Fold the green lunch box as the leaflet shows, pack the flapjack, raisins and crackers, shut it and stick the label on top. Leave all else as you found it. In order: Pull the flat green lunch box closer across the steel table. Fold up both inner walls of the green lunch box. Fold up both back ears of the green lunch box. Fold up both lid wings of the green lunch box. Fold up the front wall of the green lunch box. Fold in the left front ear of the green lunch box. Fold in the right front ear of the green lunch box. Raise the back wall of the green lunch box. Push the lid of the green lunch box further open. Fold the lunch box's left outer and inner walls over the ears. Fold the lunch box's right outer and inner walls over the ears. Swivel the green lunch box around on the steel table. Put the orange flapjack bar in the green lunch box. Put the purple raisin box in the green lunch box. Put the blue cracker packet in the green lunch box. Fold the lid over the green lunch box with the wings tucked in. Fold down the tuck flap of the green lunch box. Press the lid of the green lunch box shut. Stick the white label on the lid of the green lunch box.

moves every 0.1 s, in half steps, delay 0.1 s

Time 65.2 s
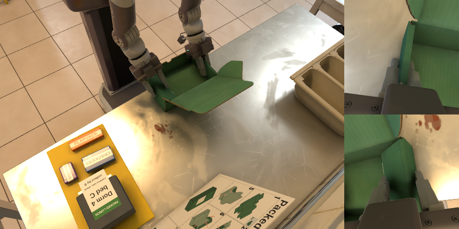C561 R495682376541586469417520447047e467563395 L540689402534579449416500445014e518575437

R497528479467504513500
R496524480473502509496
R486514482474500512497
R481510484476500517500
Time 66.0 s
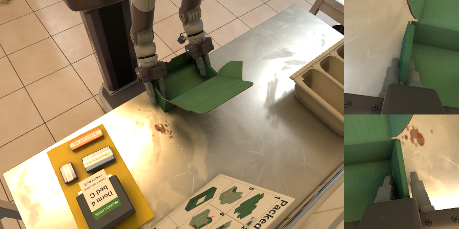C561 R492688370521577440417482448031e480574405 L540689402533579449416500446013e518575437

R494524495
R494524495
R499500497500500500500 L499500497500500500500
hold
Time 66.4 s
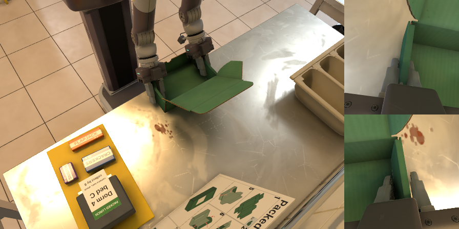C561 R492689371520578441417481447031e480575405 L540689402533579449416500446014e519575437

hold
hold
hold
R498502499496500498490
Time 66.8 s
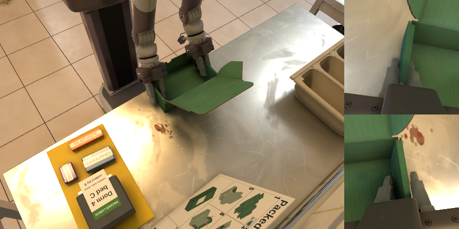C561 R493689370520578441417481447031e480574405 L540689401533580449416500446013e518574437

R498502499498500499490
R500504500498500499490
R502504501496500498490
R502504501496500498490
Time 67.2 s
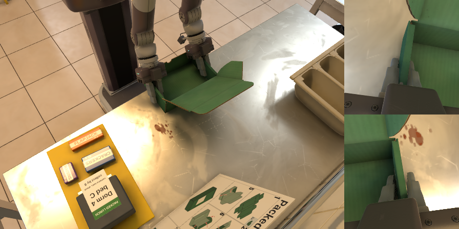C561 R492688370520579442417482447020e480574405 L540689402533580450416500445013e518574437

R502504501496500500490
R502508501
R504514502
R504516502
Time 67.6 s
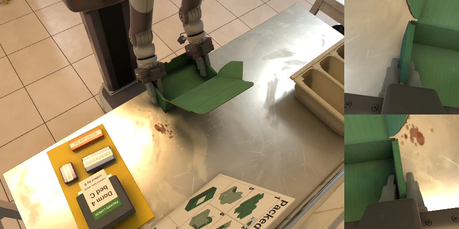C561 R492688370523579443417485446018e479574404 L540689402533580450416500445013e519574437

R504512502
hold
R504510502
hold
hold
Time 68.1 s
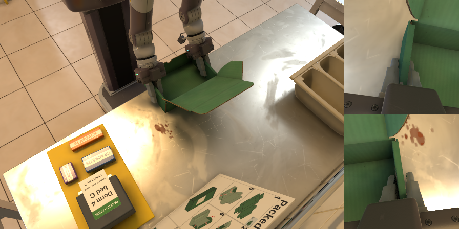C561 R492688370523579443417485446018e479574404 L540689402533580450416500445014e519574437

R502514501493502505506
R500518500
R498520499
R500522500494502504510
R501500498500500500500 L501500498500500500500
